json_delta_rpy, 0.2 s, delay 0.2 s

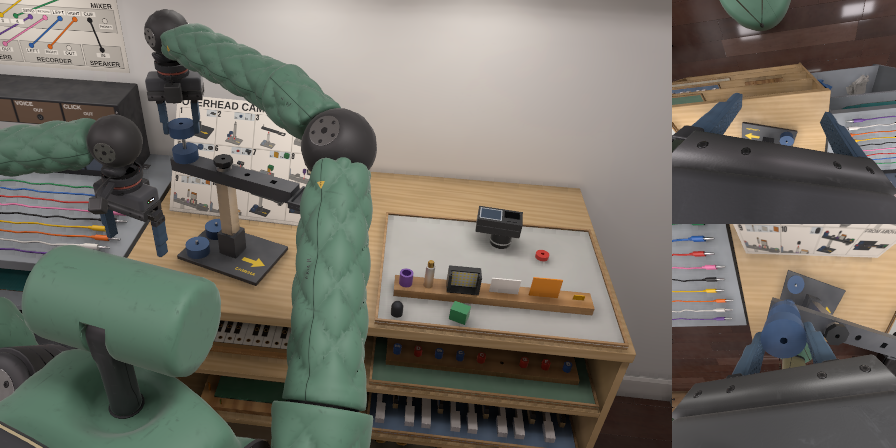R 670 399 319, 0 -1 -100, 52 -85 0, 53. L 393 301 237, 0 0 -100, 0 100 0, 110. Base. Camera -276 -446 966, 72 36 -59, 45 -89 2

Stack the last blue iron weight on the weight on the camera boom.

{"right": {"position": {"x": 0.5, "y": -0.3, "z": -2.2}, "grip": 0.39}}
